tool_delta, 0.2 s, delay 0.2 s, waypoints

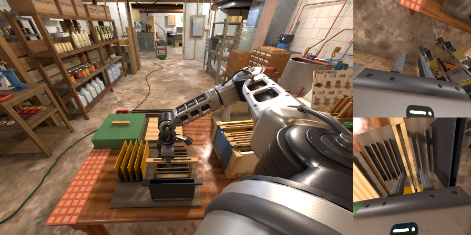R -34 492 365, 0 100 0, 2 0 -100, 38. L -398 317 33, 0 100 0, 99 0 11, 34. Base. Head -46 36. Camera 646, 0 58 81, 100 0 0

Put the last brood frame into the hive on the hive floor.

R500500503501500499500 L501500500 B500500500 E502500
